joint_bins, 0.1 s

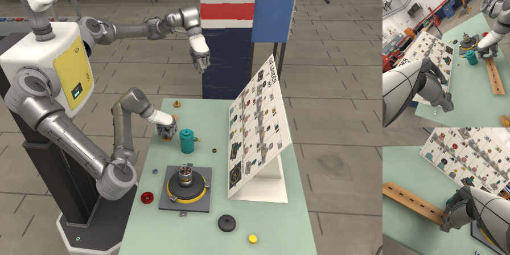R joints 48 31 -80 135 15 -107 96, 459 -14 45, 0 0 -100, 100 5 0, 0, tips 18 43 122, 20 57 124, 7 48 71, -11 44 63. L joints 43 60 -21 126 83 -82 5, 571 219 234, 0 0 -100, -54 84 0, 14, tips 16 -29 122, 18 -72 124, 7 -47 80, -11 -43 72. Torso joints 777. Base. Camera 729 -917 910, -13 74 -66, 99 14 -4

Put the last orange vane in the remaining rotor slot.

133 136 130 134 134 137 119 0 128 128 128 128 128 128 128 128 128 128 128 128 128 128 128 128 128 128 128 34 128 128 128 128 128 128 128 128 128 128 128 128 128 128 128 128
